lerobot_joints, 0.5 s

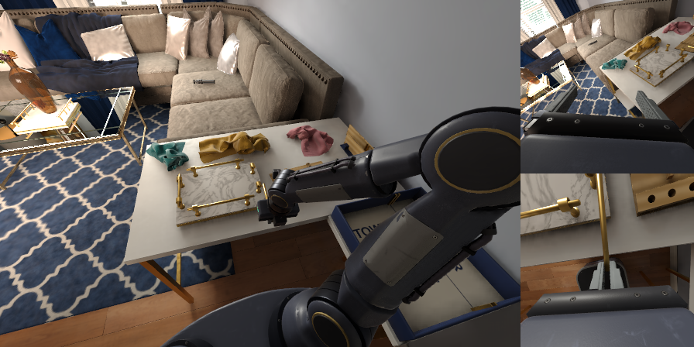R joints -21 10 -8 133 -37 33 51, 349 -173 86, 22 2 -97, -16 -99 -6, 9. L joints 38 -9 -17 95 53 77 57, 376 443 370, 81 -41 -42, -56 -73 -38, 110. Torso joints 417. Base. Head -19 47. Camera 46 -25 669, 64 -22 -74, -33 -94 0
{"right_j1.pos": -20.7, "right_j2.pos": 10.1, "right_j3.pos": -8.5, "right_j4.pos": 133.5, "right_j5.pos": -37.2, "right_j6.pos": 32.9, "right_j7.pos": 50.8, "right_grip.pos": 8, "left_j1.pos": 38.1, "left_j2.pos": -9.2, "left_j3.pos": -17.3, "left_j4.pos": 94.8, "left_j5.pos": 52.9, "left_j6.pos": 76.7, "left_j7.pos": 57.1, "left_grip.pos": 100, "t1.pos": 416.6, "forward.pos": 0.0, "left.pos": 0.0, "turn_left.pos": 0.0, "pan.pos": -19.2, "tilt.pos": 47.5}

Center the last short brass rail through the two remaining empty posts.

{"right_j1.pos": -20.0, "right_j2.pos": 13.2, "right_j3.pos": -9.2, "right_j4.pos": 135.3, "right_j5.pos": -40.7, "right_j6.pos": 28.0, "right_j7.pos": 49.5, "right_grip.pos": 0, "left_j1.pos": 38.1, "left_j2.pos": -9.2, "left_j3.pos": -17.3, "left_j4.pos": 94.9, "left_j5.pos": 52.9, "left_j6.pos": 76.7, "left_j7.pos": 57.1, "left_grip.pos": 100, "t1.pos": 416.6, "forward.pos": 0.1, "left.pos": 0.1, "turn_left.pos": 0.0, "pan.pos": -19.2, "tilt.pos": 47.5}
